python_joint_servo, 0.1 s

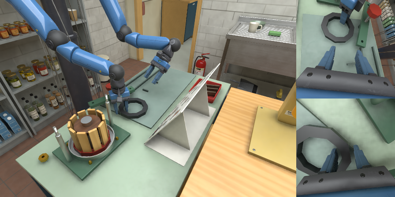R joints -33 32 45 0 -77 -133, 518 74 825, 0 0 -100, -24 -97 0, 44. L joints 28 19 75 40 -113 82, 489 284 931, -3 -69 -73, -98 -12 15, 55. Torso joints 781. Base. Camera 1174 -204 1420, -66 45 -60, 57 82 -1
right.servo_j([-0.583, 0.560, 0.781, 0.002, -1.343, -2.319])
right.gripper.move(0.044)
left.servo_j([0.489, 0.325, 1.302, 0.697, -1.966, 1.429])
left.gripper.move(0.055)
torso.move(0.781)
base.move(0.000, 0.000, 0.000)

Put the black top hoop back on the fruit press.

right.servo_j([-0.583, 0.561, 0.779, 0.002, -1.342, -2.319])
right.gripper.move(0.012)
